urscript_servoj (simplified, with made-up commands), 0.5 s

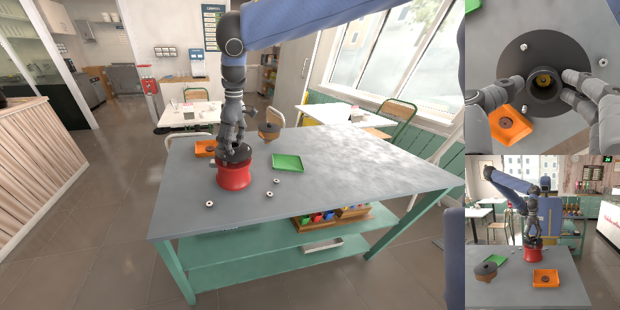R joints 137 26 -120 113 -67 36 34, 667 -84 1021, 0 0 -100, -76 65 0, 53, tips 0 -38 176, 15 37 178, -15 38 178. Torso joints 502. Camera 143 -15 1336, 82 -10 -57, -12 -99 0
servoj([2.3943, 0.4468, -2.0916, 1.9733, -1.1754, 0.6212, 0.5929])
rq_move(166)
set_thumb([0.000, -0.038, 0.176])
set_index([0.015, 0.037, 0.178])
set_middle([-0.015, 0.038, 0.178])
set_torso([0.502])

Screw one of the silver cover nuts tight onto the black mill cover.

servoj([2.4064, 0.4467, -2.0862, 1.9671, -1.1852, 0.6334, 0.5816])
rq_move(155)
set_thumb([0.000, -0.042, 0.176])
set_index([0.015, 0.040, 0.178])
set_middle([-0.015, 0.041, 0.178])
